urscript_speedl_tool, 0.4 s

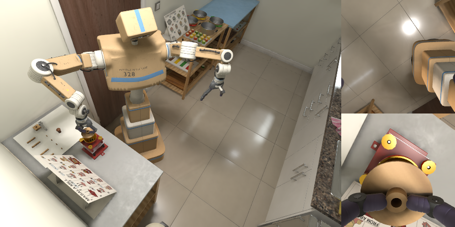R -412 1084 631, 0 100 0, 100 0 -8, 18, tips 0 -19 130, 0 16 130. L 367 902 846, 0 100 0, -94 0 -34, 126, tips 0 75 146, 0 -74 147. Base. Camera 1305, 8 79 60, 99 -10 0

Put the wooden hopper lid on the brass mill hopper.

speedl(in_tool([-0.004, 0.000, 0.012, 0.00, 0.00, 0.00]), a=5) # right
rq_move(248) # right
set_thumb([0.000, 0.000, 0.000]) # right
set_index([0.000, 0.000, 0.000]) # right
speedl(in_tool([0.000, 0.000, 0.000, 0.00, 0.00, 0.00]), a=5) # left
rq_move(0) # left
set_thumb([0.000, 0.000, 0.000]) # left
set_index([0.000, 0.000, 0.000]) # left
set_base([0.000, 0.000, 0.000])
